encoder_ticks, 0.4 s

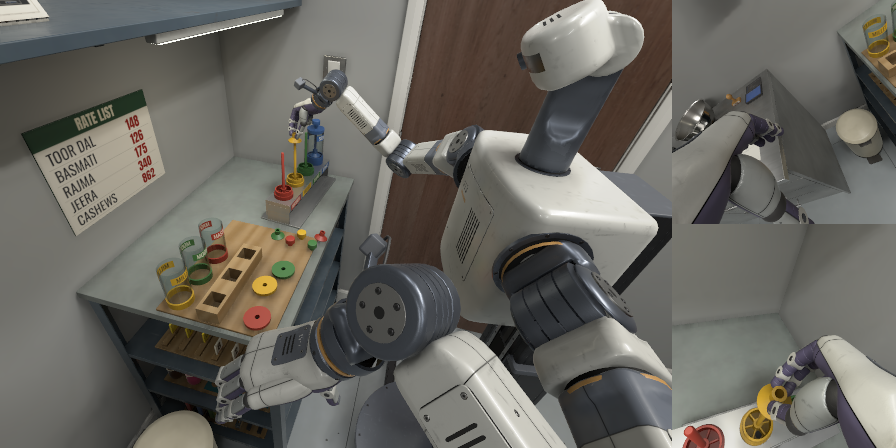R joints 27 54 12 96 35 -93 50, 549 -575 1135, 26 19 -95, 58 -81 0, 12, tips 15 31 125, 24 58 126, 6 57 125, -10 43 56, -22 42 51. L joints 121 88 -97 140 -100 82 -127, 400 310 1185, 0 0 -100, -100 0 0, 96, tips 15 12 123, 21 -106 124, 4 -106 125, -13 -107 122, -28 -104 102. Torso joints 779. Base. Camera 350 499 1589, 2 -79 -61, -99 -9 7
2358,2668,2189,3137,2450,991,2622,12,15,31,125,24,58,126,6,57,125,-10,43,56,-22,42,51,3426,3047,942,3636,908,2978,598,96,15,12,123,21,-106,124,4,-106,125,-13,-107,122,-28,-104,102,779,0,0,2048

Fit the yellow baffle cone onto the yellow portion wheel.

2335,2659,2197,3138,2444,1006,2622,0,15,40,123,23,52,124,6,55,124,-11,42,56,-21,41,51,3426,3047,942,3636,908,2978,598,96,15,12,123,21,-106,124,4,-106,125,-13,-107,122,-28,-104,102,779,0,0,2048
